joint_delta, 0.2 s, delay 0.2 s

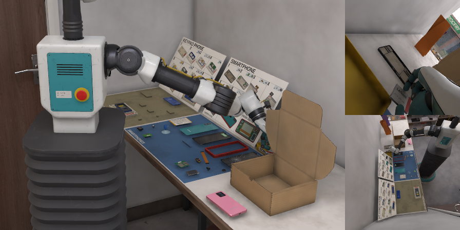R joints -18 67 76 37 -97 123, 159 -730 45, -21 -3 -98, -68 -71 16, 18, tips 17 24 107, 17 68 108, 6 45 63, -10 42 56, -22 42 51. Torso joints 382. Base. Camera -1699 -310 956, 93 -1 -38, -1 -100 1

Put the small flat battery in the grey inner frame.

R435439646293422606485t500504498i500495498m500500500r499500500l501499501 B500500500
